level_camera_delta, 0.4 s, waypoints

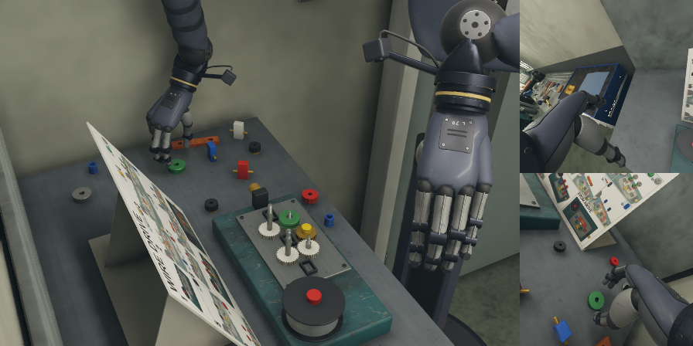R -179 809 1099, 0 100 0, -56 0 -83, 55, tips 15 12 125, 24 82 126, 7 82 126, -10 40 66, -21 39 59. L 194 500 539, 0 100 0, 26 0 97, 96, tips 15 12 123, 21 -106 124, 4 -106 125, -13 -107 122, -28 -104 102. Camera 1739, 0 62 78, 100 0 0

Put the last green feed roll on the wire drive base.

R499520502501500501491t500504500i500498500m500498500r501500500l500499500 L500500500
